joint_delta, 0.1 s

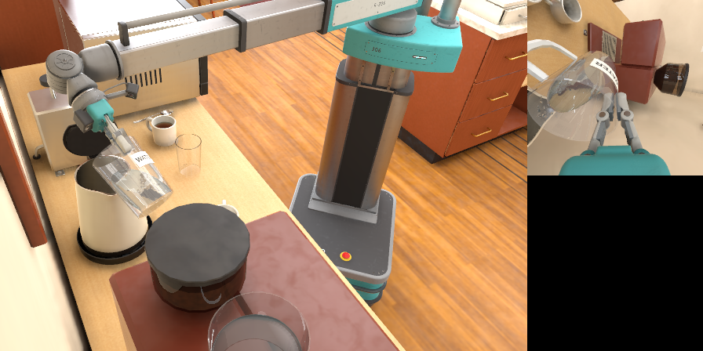R joints 39 237 274 60 -101 -4, 898 -468 328, 38 78 -49, 25 42 87, 3. Torso joints 824. Camera 1533 -55 908, -74 -15 -66, -26 96 6

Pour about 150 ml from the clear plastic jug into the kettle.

R507502501549490504497 T499
